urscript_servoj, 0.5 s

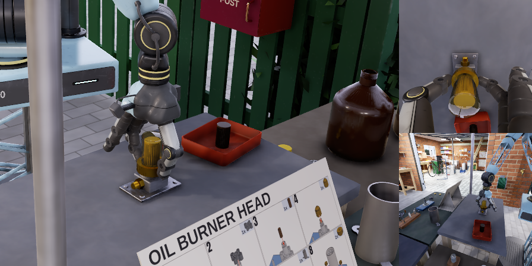R joints 22 27 51 136 -41 32 -129, 464 164 62, 1 0 -100, -99 -17 -1, 51, tips 0 -40 175, 30 107 171, 0 35 177, -30 112 167. Torso joints 486. Camera 1458 -408 688, -74 51 -44, 54 84 7
servoj([0.3907, 0.4645, 0.8849, 2.3821, -0.7111, 0.5598, -2.2431])
rq_move(169)
set_thumb([0.000, -0.040, 0.175])
set_index([0.030, 0.107, 0.171])
set_middle([0.000, 0.035, 0.177])
set_ring([-0.030, 0.112, 0.167])
set_torso([0.486])

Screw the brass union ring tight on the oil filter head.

servoj([0.1750, 0.3816, 0.6287, 2.3800, -0.4815, 0.4896, -1.4317])
rq_move(194)
set_thumb([0.000, -0.007, 0.165])
set_index([0.030, 0.109, 0.169])
set_middle([0.000, -0.011, 0.158])
set_ring([-0.030, 0.099, 0.175])
